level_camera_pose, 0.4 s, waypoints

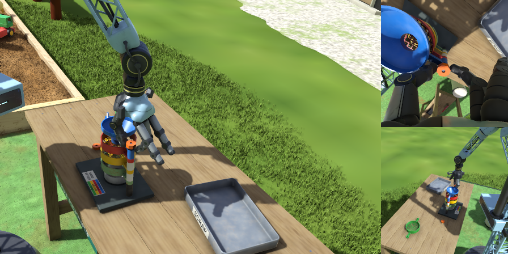R -102 670 964, 0 100 0, 88 0 -48, 28, tips 0 -29 176, 30 121 160, 0 23 178, -30 121 160. Base. Camera 1652, 6 52 85, 99 -12 0
R475668491500600500588500452028t500500500i500500500m500500500r500500500 B500500500

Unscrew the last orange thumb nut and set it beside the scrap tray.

R475668491500600499597500525010t500519492i500491507m500474489r500491507
